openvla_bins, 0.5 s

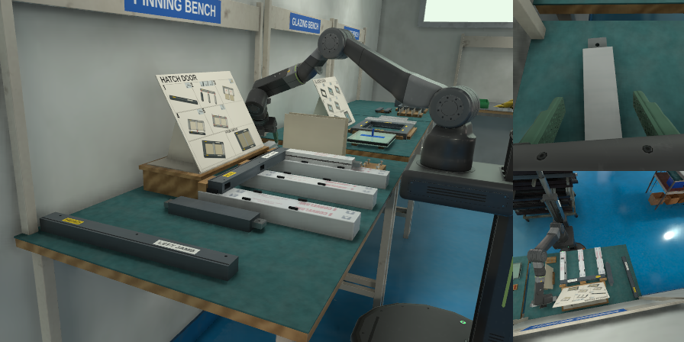R 42 -138 1801, 20 56 80, 94 12 -32, 79. Base. Camera 1202, 4 -96 -28

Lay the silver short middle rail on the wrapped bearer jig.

137 148 154 129 129 130 182 128 128 128
